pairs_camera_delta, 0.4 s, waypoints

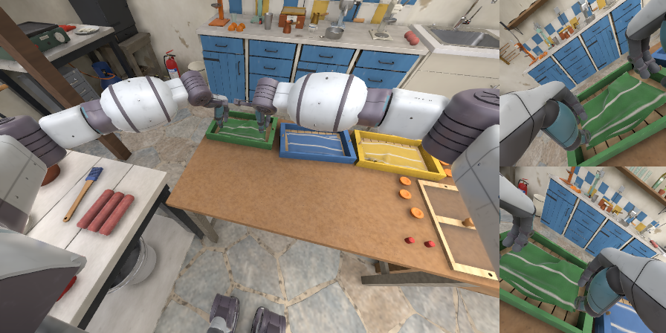R 59 -184 762, -1 57 82, 25 -79 56, 23, tips 22 37 153, 30 79 154, 6 80 155. L -130 -215 793, 0 58 82, -24 79 -56, 22, tips 21 -37 153, 30 -79 155, 6 -80 155. Base. Head 15 54. Camera 596, 0 -58 -81

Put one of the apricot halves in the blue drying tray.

R: position x=-1 y=-19 z=-32 rotation rx=-0.1 ry=+0.0 rz=+0.0 grip=+1 thumb thumb_x=+0 thumb_y=+0 thumb_z=+0 index index_x=+0 index_y=+0 index_z=+0 middle middle_x=+0 middle_y=+0 middle_z=+0 | L: position x=+0 y=-22 z=-35 rotation rx=-0.1 ry=+0.0 rz=+0.0 thumb thumb_x=+0 thumb_y=+0 thumb_z=+0 index index_x=+0 index_y=+0 index_z=+0 middle middle_x=+0 middle_y=-1 middle_z=+0 | base forward=+0 left=+0 turn_left=+0.0
